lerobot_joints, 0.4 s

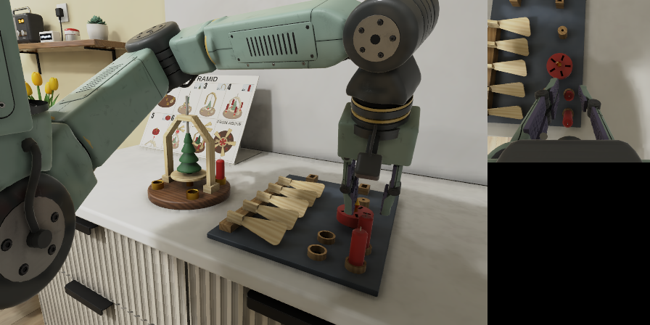R joints -13 114 73 121 85 98 76, 547 -316 94, 43 -4 -90, -10 -99 0, 35. Torso joints 618. Base. Camera 101 -291 268, 89 35 -28, 37 -93 2
{"j1.pos": -12.7, "j2.pos": 114.4, "j3.pos": 73.3, "j4.pos": 121.1, "j5.pos": 85.3, "j6.pos": 97.7, "j7.pos": 75.6, "grip.pos": 29, "t1.pos": 618.1, "forward.pos": 0.0, "left.pos": 0.0, "turn_left.pos": 0.0}

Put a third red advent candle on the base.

{"j1.pos": -12.3, "j2.pos": 112.2, "j3.pos": 76.7, "j4.pos": 123.8, "j5.pos": 88.9, "j6.pos": 95.9, "j7.pos": 73.1, "grip.pos": 31, "t1.pos": 617.5, "forward.pos": -0.1, "left.pos": 0.1, "turn_left.pos": 0.0}
